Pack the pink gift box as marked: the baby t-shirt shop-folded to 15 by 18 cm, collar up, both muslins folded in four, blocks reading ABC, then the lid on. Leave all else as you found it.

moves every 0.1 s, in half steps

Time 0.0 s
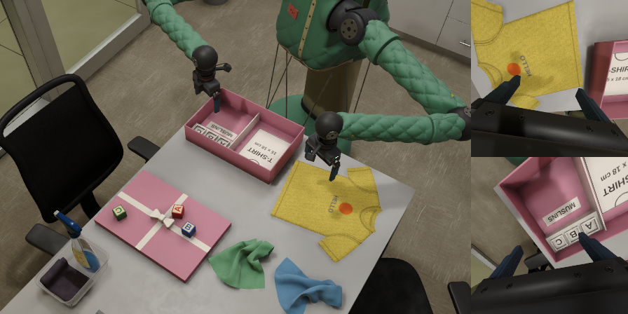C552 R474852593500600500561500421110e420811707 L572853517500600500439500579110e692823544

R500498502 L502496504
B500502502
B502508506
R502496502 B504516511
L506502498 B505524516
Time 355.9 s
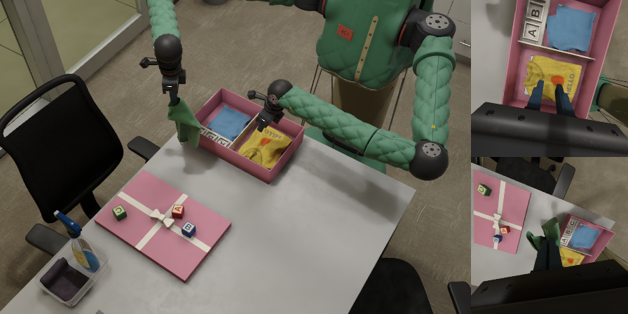C552 R449808552500600500500500600002e439776676 L525852561477596516557500582024e643795484

R512496493500478500500 L528480459502502506500
R516496491500476500500 L528478455504502506504
R518496491500474500500 L528478453504502506500
R518496491502474500500 L528476451504502506500e560500491
R518496489502474500500 L526474449506502506500
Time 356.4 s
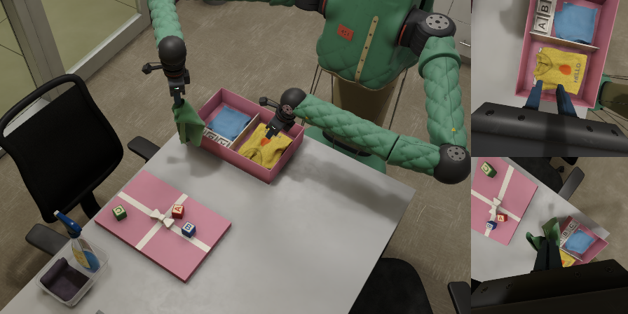C552 R453808550500600500477500597002e439777674 L532847549473594519559500581028e659795481

R518498489500472500500 L526472447506502508504
R520498489500472500500 L524474449506502508500
R522496489500472500500 L522472449506502508500
R521496487500472500500 L522472449506504510500
R521496487500474500500 L522470449508504510504
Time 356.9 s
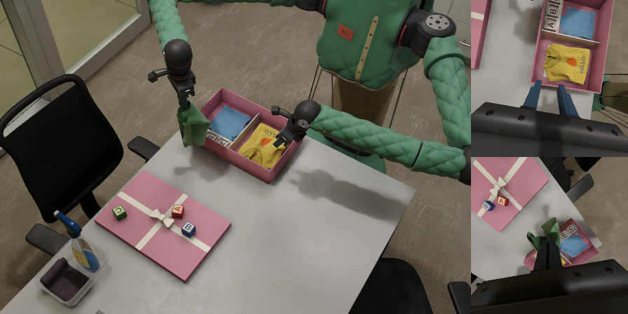C552 R457808547500600500452500588002e440777669 L538840535466590526561500580032e676796480

R525496487500474500500 L520470447510504510500e548512502
R525496487500474500500 L518470449511504512500e538510504
R525496485500472500500 L516470449511504512500
R527496485500472500500 L514470449511504512503
R529498485500472500500 L508468452513504511500
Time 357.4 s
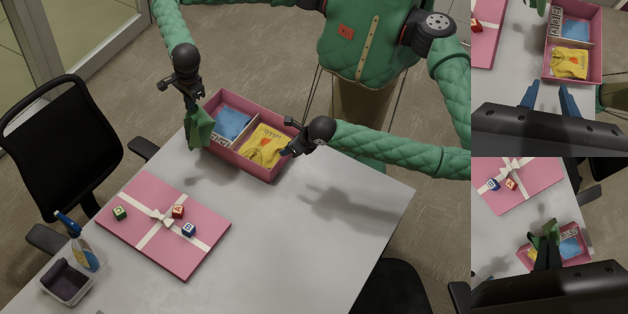C552 R463808542500600500432499573002e440777664 L542832520459584536564498577039e689799481

R529496483498472500500 L502468454512504509500
R529496483498470500500 L496470460512502509500
R527496483500470500500 L488470467512502509503
R527496485500472500500 L483472469514502507500
R529498485500472500500 L479474469514500507500e472512497
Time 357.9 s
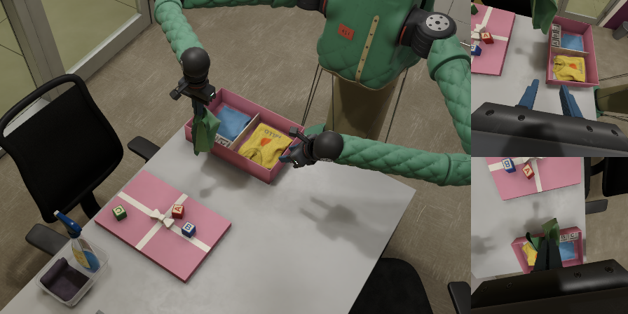C552 R471808537500600500414500552002e441777658 L540825509453575547566494575042e690803482

R529498483500470500500e508498464 L475474469514500507500
R529496483500470500500 L473472469516498505500
R529494483500472500500 L473474471518498503500
R529498485500472500500 L473478473518500503503
R529496483500470500500 L473476477518500503500
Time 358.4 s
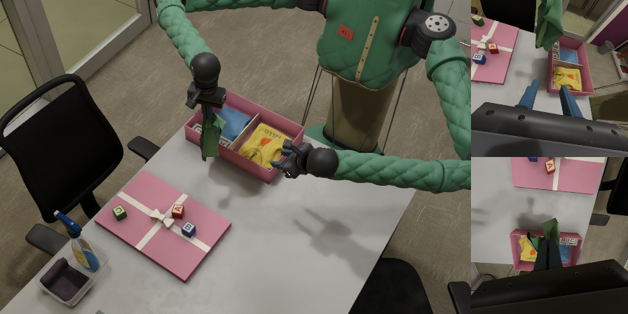C552 R478808532500600500403500526002e443776652 L532818500450564558566485573042e683805481

R529496483500470500500 L475478483518498501500
R531496483500470500500 L477480489520498499500
R529496483500472500500 L480480495520500499500
R531498483500472500500 L478482507520502497500
R531498483500472500500 L477484515522502493500
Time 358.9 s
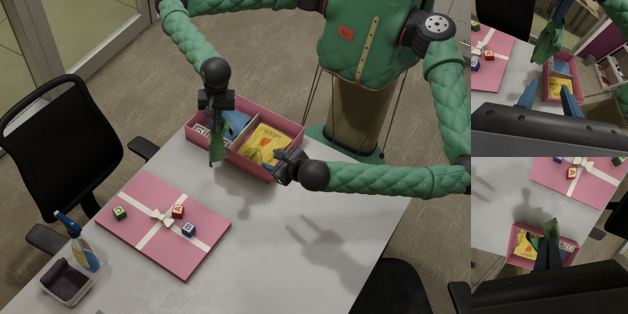C552 R486808527500600500400500498002e445776644 L525814497451553569566470569045e675809481

R527496485500472500500 L467486526524502491500e442510503
R525496485500474500500 L460488534524502491500
R523498487500478500500 L460490534520504491500
R520498491500482500500 L465494532518504491500
R516496493498486498500 L473494525514502493500
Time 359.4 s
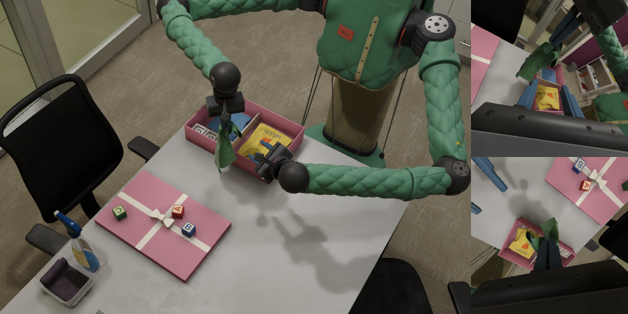C552 R492808523499600500403500476002e447776638 L515811505457542580564452559045e662811482

R512496495498490500500 L481494521510502496500
R510496498500492500500 L489494513508502498500
R508496498 L494496510e476502503
L498496506502500498500e484500503
Le486502503
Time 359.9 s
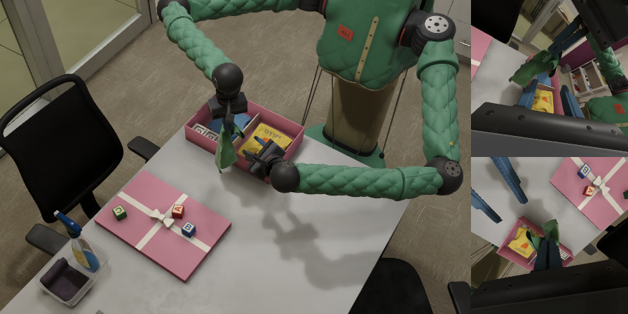C552 R494808521500600500405500470002e447777637 L512811508459538583563446556045e657812483

L502498502500500500500
hold
hold
hold
hold
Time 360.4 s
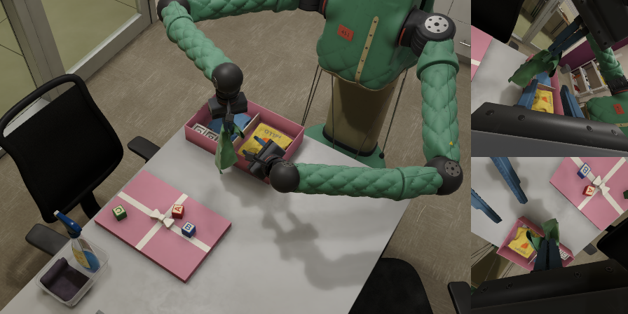C552 R494808521500600500405500470002e447777637 L511811508459538583563446555045e657812483

hold
hold
hold
hold
hold
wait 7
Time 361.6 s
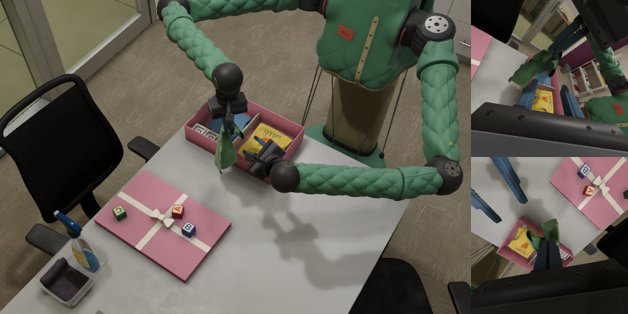C552 R494808521500600500405500470002e447777637 L511811508459538583563446555045e657812483

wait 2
L502498504498500502500
L500498506498502504500
L498498508496504508500
R502498502 L497500512495504512500
L495500516493506516500
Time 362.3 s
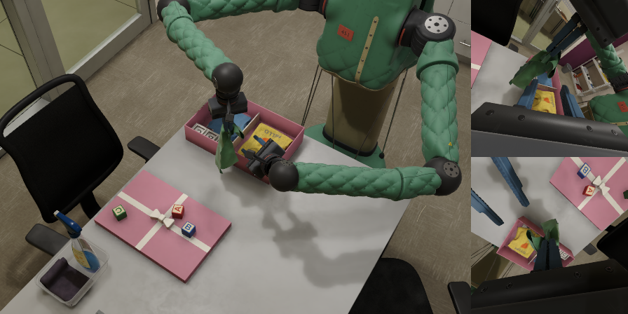C552 R494808521500600500405500470002e447777637 L511811510459538583567451555045e657813483

L491500520491508518500
L489502523491508518500
L489504525493508516500
L489504527495506512500
L491504524496502506497e480508505
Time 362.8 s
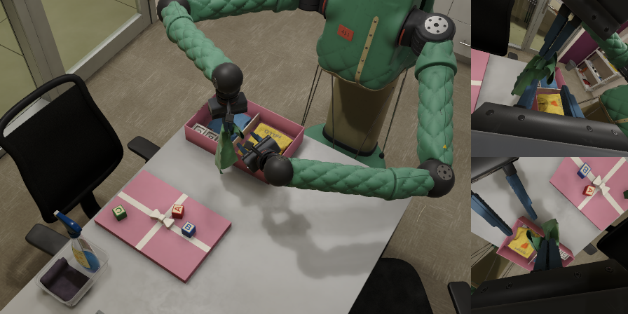C552 R494808522500600500405500470002e447777637 L507813516459537583578466553045e653818485

L491506524498500504500e482506505
L491506524498500502500
L491506524
L493506522
L493506520
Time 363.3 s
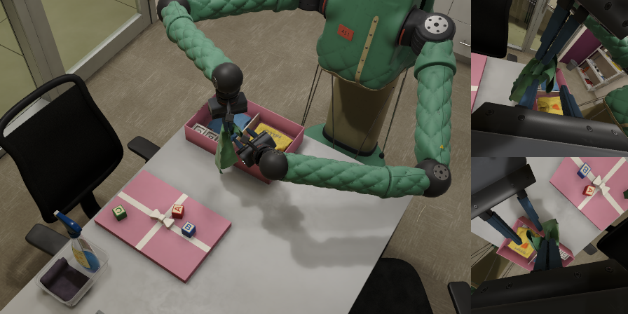C552 R494808522500600500405500470002e447777637 L504815522459538583578468554042e651819485

L495506516
L499502512
L500500508
hold
hold
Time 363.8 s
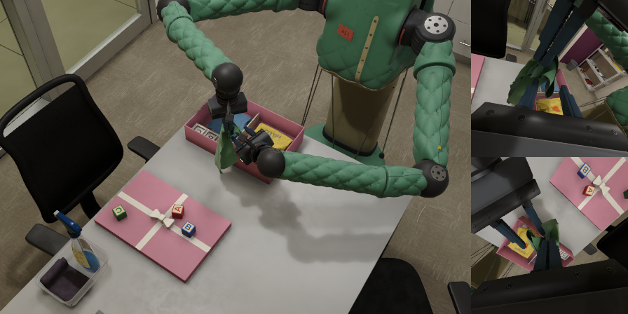C552 R494808522500600500405500470002e447777637 L503817524459538583578468553042e650820486

hold
L502498500500500500486
hold
hold
L504496502
L504496502500500500487
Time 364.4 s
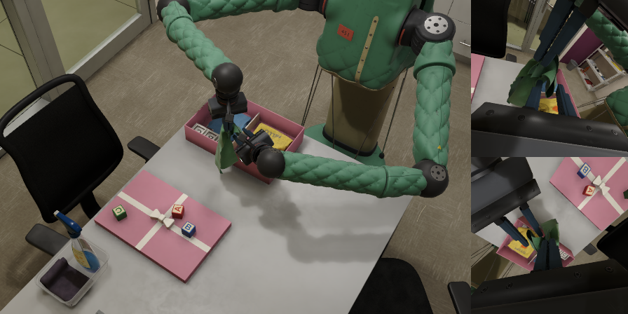C552 R494808522500600500405500470002e447777637 L503817524459538583578468553018e650820486

hold
hold
hold
L502496500500500500493
L502496500500500500493
L502496502500500500495
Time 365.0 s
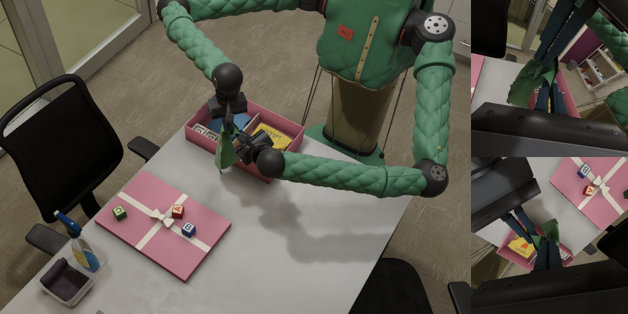C552 R494808522500600500405500470002e447777637 L503817524459538583578468553005e650820486

hold
hold
hold
hold
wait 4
L504498500
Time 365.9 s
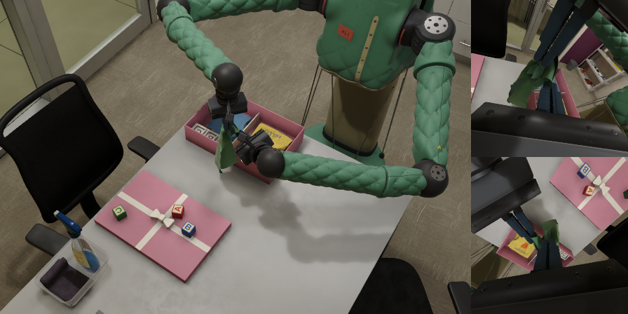C552 R494808522500600500405500470002e447777637 L503817524459538583578468553002e650820486

R504496500500504500500 L506498498
R506496498500508500500 L508496496498498502500
R508498496500510502500 L510496494496498502500
R508498496500516502500 L512496491496498500500
R510498496500520500500 L514496489494496500500
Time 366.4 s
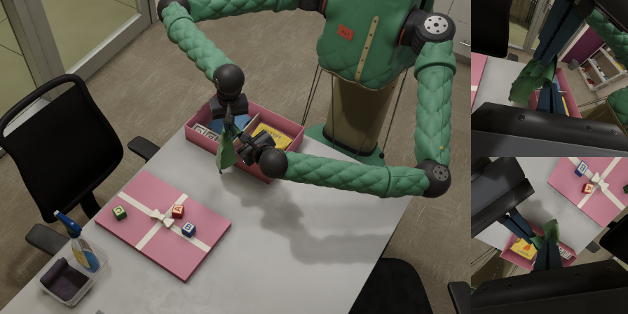C552 R495808521499600500402499479002e448776636 L505817523458539582578469555002e652819485

R512498493500524500500 L515498485494494500500e510492496
R512498491500528500500 L517498483494494500500
R514498491500528500500e509500478 L517496481492496502500
R514500491500530500500e509498478 L517494481490496502500
R514500489500530500500 L517496481492494500500
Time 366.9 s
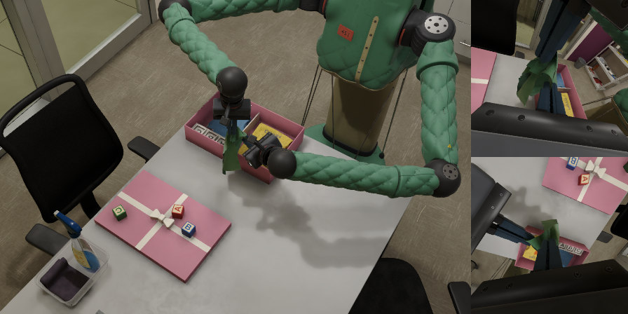C552 R497809518500600500400500504002e449775633 L508817518454544577575474561002e658816484

R514500489498530500500 L517496481492494500500
R514500489498528500500 L517498481492494500500
R512500491500528500500 L517498481492494500500
R512500489500530498500 L517498481490494500500
R513500487498530498500 L515498483490494500500
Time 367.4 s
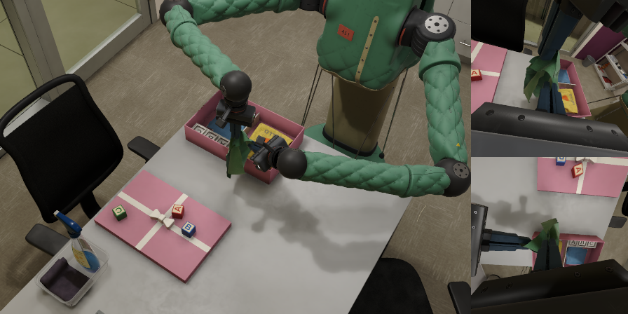C552 R500809515501600500405501532002e450775630 L513817512449550570572479567002e664813482

R513502487498530498500 L515498481490494500500
R514502489500530498500 L517498481492494500500e510492498
R514502489500530498500 L515496481492496498500e508488498
R514502489498528498500 L515496479492496498500e506488498
R513500487498530498500 L517498479490494498500e512496499
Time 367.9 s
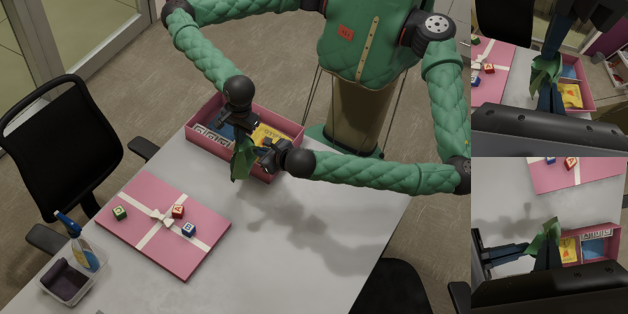C552 R503811511502600498418503557002e452776626 L517817506446556563568484571002e670809481

R513500487500530498500 L517498481490494498500e510498500
R515502487500528498500 L517496479492496498500e504490498
R513502487498528496500 L517496479492496498500
R513502485498530496500 L515496479490494496500
R513500485500530496500 L515494479490494496500
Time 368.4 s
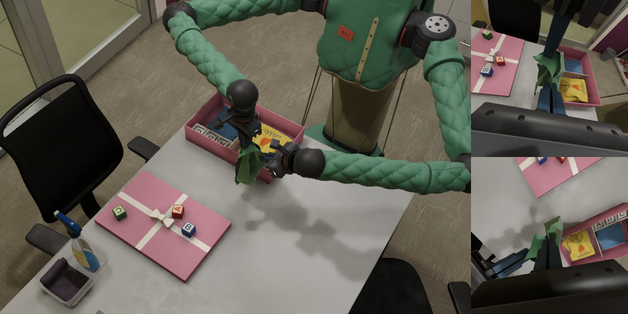C552 R507812507504600497438505578002e454776623 L521817500444562556564489576002e676805481

R515502487500530496500e511504477 L517494479490496496500
R515502485500530496500 L517496479490496496500
R515500485500528496500 L517496479490496494500
R515502485500528496500 L517496479490496494500
R513502485498530494500 L517494477490496494500
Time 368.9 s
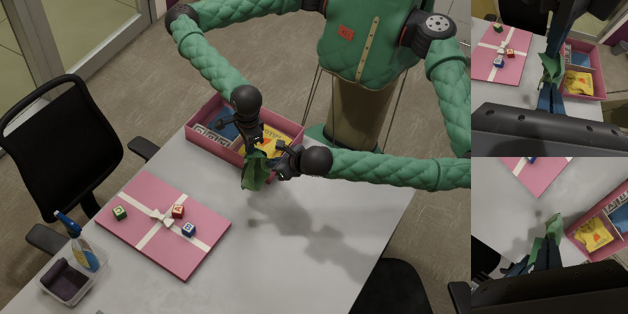C552 R511813502507600496461507592002e456776619 L526817494445569548561494579002e680800480

R515502483500530494500 L519494477490496494500
R517500483500530496500 L519496479492496494500
R519500485500530496500 L521496479492496492500
R517500485500530496500 L521494477490498492500e496480498
R515500483502528496500 L519492479490498492500
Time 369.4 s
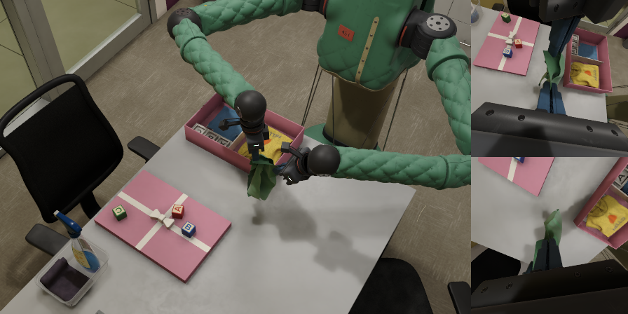C552 R516814497510599493490508599002e458777615 L531816487448576540558497581002e683795480

R515498485502524496500 L517492481490498492500
R513498487500522498500 L515492483492498494500
R510500492500518498500 L513496487494498494500
R508498494502514498500 L510496492494498496500
R506498496500508498500 L506494494
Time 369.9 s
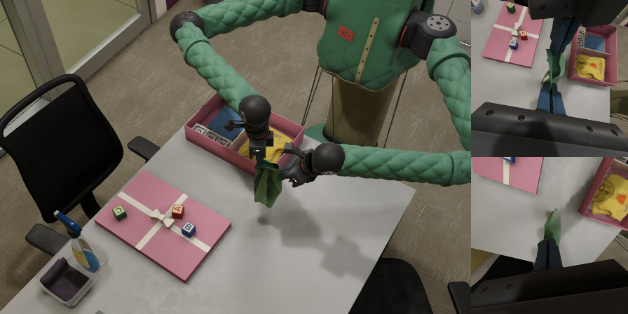C552 R519815493511599493509506599002e460777611 L535815482452581533557500582002e685792480

R504498500500504500500 L504494498498500498500
R500498502500502500500
R498496504500502500500
hold
hold
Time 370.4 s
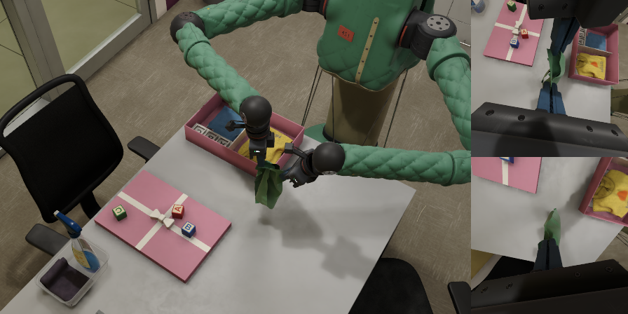C552 R520815492511599492511507599002e460777611 L535815481452582533557500582002e685791480

hold
hold
hold
hold
hold
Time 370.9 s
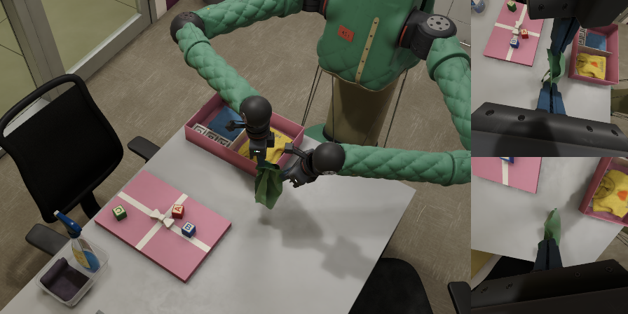C552 R520815492511599492511507599002e460777611 L535815481452582533557500582002e685791480

hold
hold
hold
hold
hold
hold
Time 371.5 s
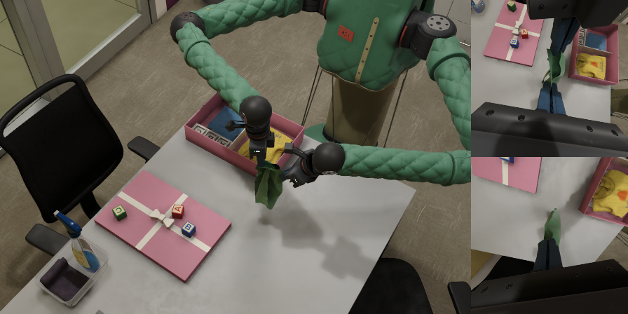C552 R520815492511599492511507599002e460777611 L535815481452582533557500582002e685791480

R500498500 L502496500
R502498496 L504496496
R504498490 L503496488
R503498484 L505498482
R505500476 L507498476
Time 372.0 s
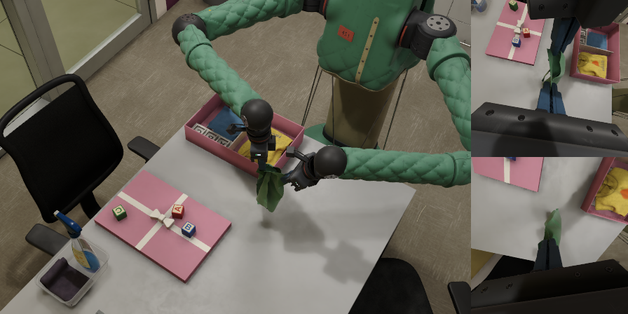C552 R520815489511599492511506599002e462777608 L536815478452582533557500582002e686792480

R508500468 L509500470
R510502461 L510502461
R510506457 L512504457e488502499
R514510455e538504452 L514504455500498498500e488504501
R514510455e538504452 L514506455e488510499
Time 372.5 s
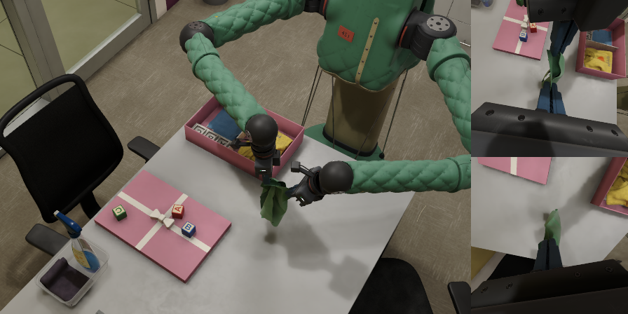C552 R524817476512599493511506599002e469778599 L539817466453582533556499583002e686792480

R512510457 L514510457498500500500
R512520459 L514518459
R510522459 L512522461
R510526463 L510524461
R513534469 L512530467
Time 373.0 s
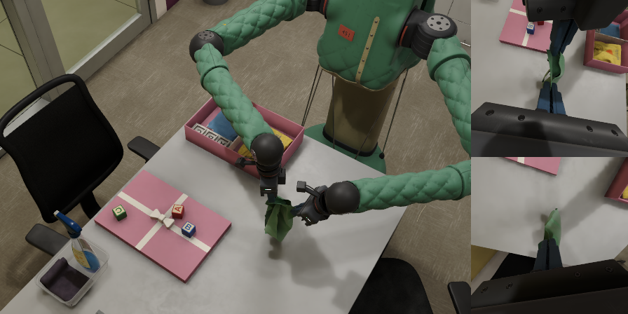C552 R527824464511599493511506599002e477779589 L543824454453582532556500583002e687795481

R513536477 L515534475
R518538493 L518538491e502520502
R520538509 L522538507
R525538521 L527536521
R525534527 L525532529
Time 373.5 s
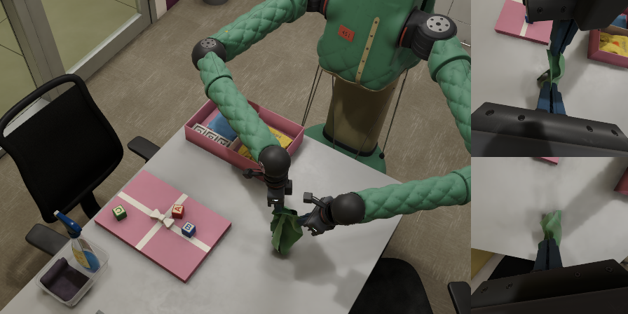C552 R533835464511599492511507599002e479785587 L549835454452582532556500583002e693799482

R523534531 L523532529
R521536531 L523534529
R520536533496500502500 L522534533498498502500
R520534535494502504500 L522534533494498504500
R522530535492502504500 L522530533492498506500e530516509
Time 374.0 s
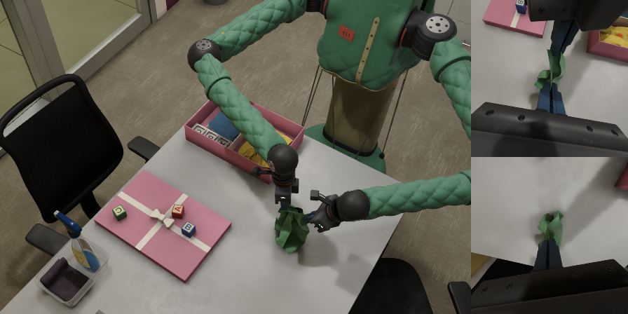C552 R539846473509599489512510599002e475790591 L555846462451582529555504583002e702804484

R522532535490500506500 L524530535490496506500
R520532535490500506500 L522530535490496506500
R520532535490502506500 L522532535492496506500
R522534535492502506500 L522532535492498506500
R522534535494500504500 L524532535492498504500
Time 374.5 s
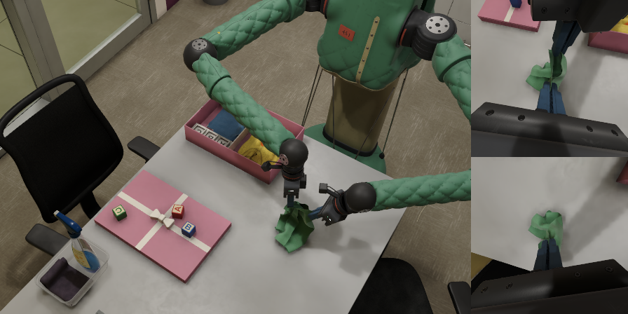C552 R545855482503598480511519597002e471794596 L561855471445581521552514584002e714807487

R522530535494500504500 L522530535494498504500
R522532537494500504500 L522532535494498504500
R522530535494500504500 L522530535494498504500e520510509
R522532535494500502500 L524532535494498502500
R522532535494502502500e500518502 L524530535494498502500
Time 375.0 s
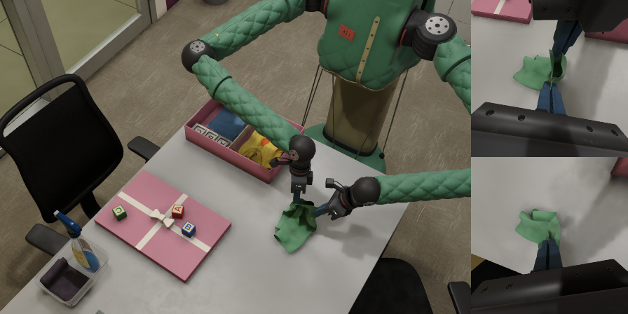C552 R551865491500597475511525596002e469798599 L567865480442580515550520584002e723810491

R520532537494502504500 L522530535496498504500
R522528535494500504500 L522528535496498504500
R524530537496500504500 L524530537494498504500
R524530537494500504500 L524528537494498504500
R524530537494500504500 L524528537494498504500
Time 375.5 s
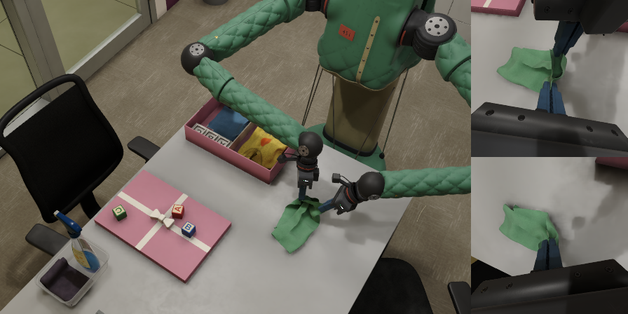C552 R558874500496595469510531595002e468802601 L573874490438578510547526584002e731812495

R522528539494502502500 L524528537
R522526537496502502500e504516498 L524526537496498502500
R524526539498500502500e506518496 L524526541
R524524537e506522496 L526522539498500502500e519506511
R522520535e506522498 L524520535e512502507
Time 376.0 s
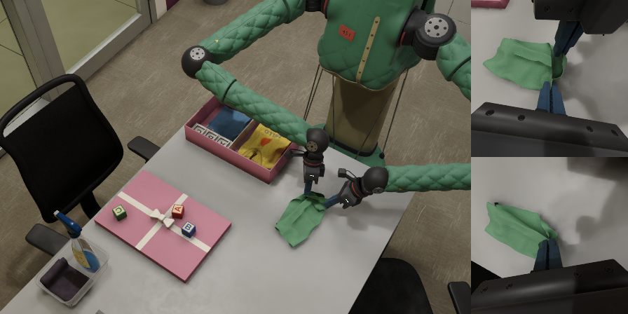C552 R564881510494594467510533594002e468807602 L580881499437577508546529584002e738815499

R519516531e506520498 L519514531
R515512527e506518498 L515510525
R511506522e504510498 L513506519
R507504516 L509504516
R504502510 L504502510
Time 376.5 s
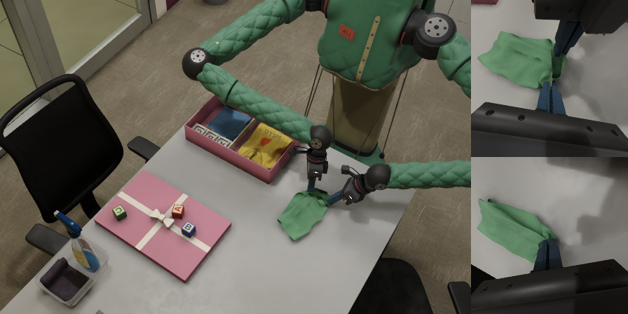C552 R568884515494594467510533594002e468809602 L583884504437577508546529584002e741814500

hold
hold
hold
L500496504
hold
R502496506 L502496506
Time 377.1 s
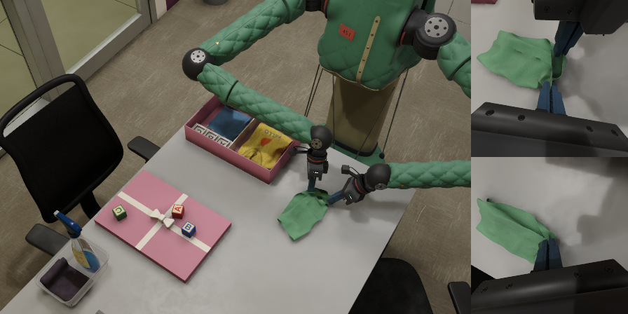C552 R568884515494594467510533594002e468809602 L584884505437577508546529584002e741815501

R504498510 L504496508502500498500
R509498514502498500500 L509496514
R511498520506496498500 L513498519504502496500
R515498525508496496500 L517498527506504494500
R519498529508496496500 L519496531508504494500
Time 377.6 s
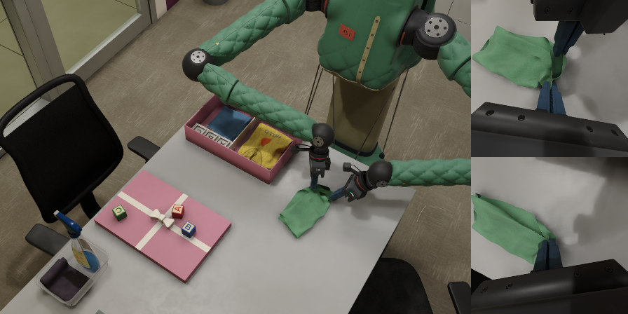C552 R571885520497596471508529595002e468810602 L587884509440579512548524584002e743814501

R523498531508496496500e506504494 L522496533508502496500
R526498533508498496500e504502494 L524498533508502496500
R523498531508500496500 L524500533508504494500
R523500531508500494500 L524498533508504494500
R523500531508500494500 L523498531508504494500
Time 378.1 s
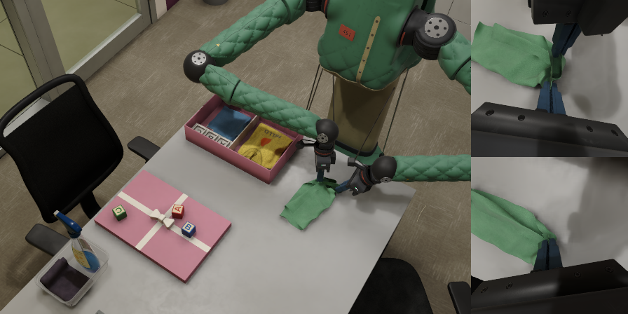C552 R578885528502598478508522597002e469812601 L593885518444581519551515584002e746813503

R524498533508500496500 L525498531508502494500
R526498533508498496500 L525498531508502496500
R523498529508498496500e506506494 L523496529506504496500
R519498525506500496500 L521496527506504496500
R515498521506500496500 L515496521
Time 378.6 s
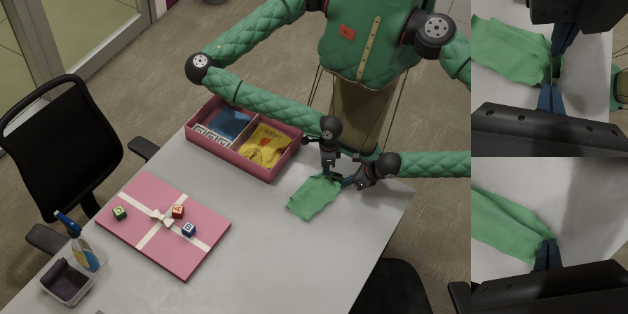C552 R584885535506599484508515599002e470813600 L600885525448582526554508584002e750811506

R511498518 L511498516502500498500
R506498510 L506498510502500498500
R502498506
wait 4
R498498502
R496498504 L498498504
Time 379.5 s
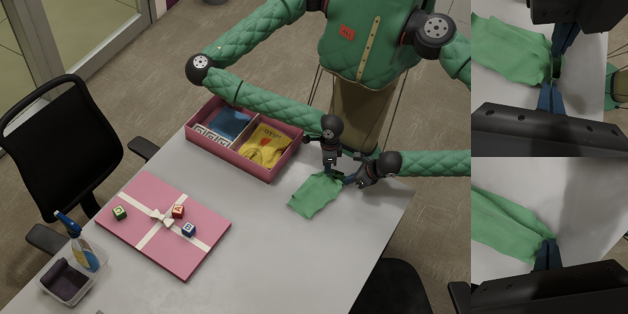C552 R586885536507599486508514599002e470814600 L601885526449582527554507584002e751811506

R496498504
hold
hold
R500498502502500500511 L500496502500500500511
hold
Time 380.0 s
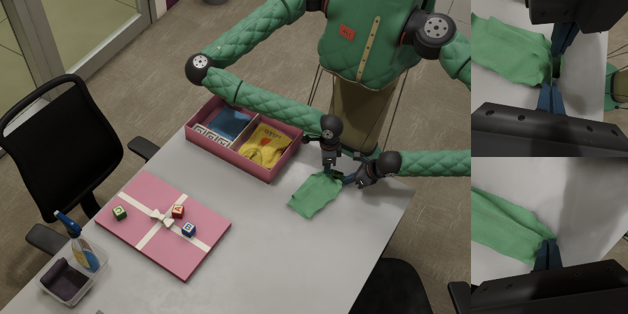C552 R585885537507599486508513599002e470815601 L601885526449582527554507584006e751811506

hold
hold
hold
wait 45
R498498502498500500511 L498498502500500500511
hold
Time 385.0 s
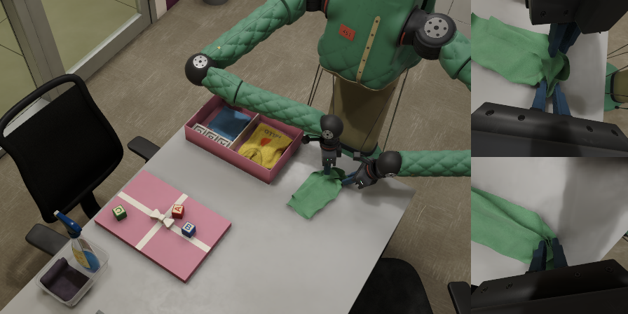C552 R585885537507599486508513599013e470815601 L600885526449582527554507584016e751811506

hold
L500496504
hold
hold
L500498502
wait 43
R500496504 L500496502
